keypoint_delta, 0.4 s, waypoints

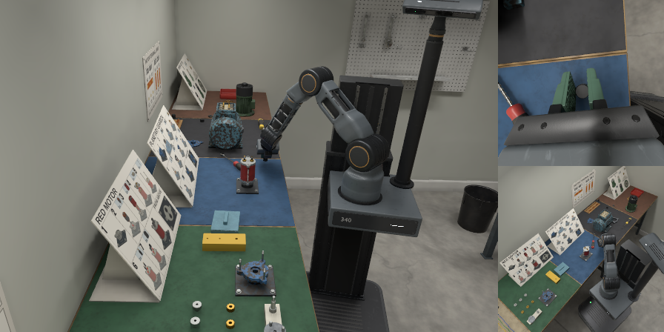R 106 791 1707, -6 75 66, 100 0 9, 20. Base. Camera 840, 2 45 89, 100 -4 0

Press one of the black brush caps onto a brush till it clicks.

R484366433489498492447498497 B500500500
